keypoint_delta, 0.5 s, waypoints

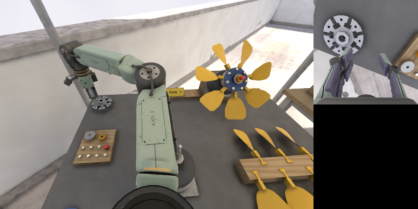R -331 438 510, 1 100 -2, 51 -2 -86, 56. Base. Camera 557, 0 69 73, 100 0 0

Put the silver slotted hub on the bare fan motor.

R491542566512499511484501497 B500500500
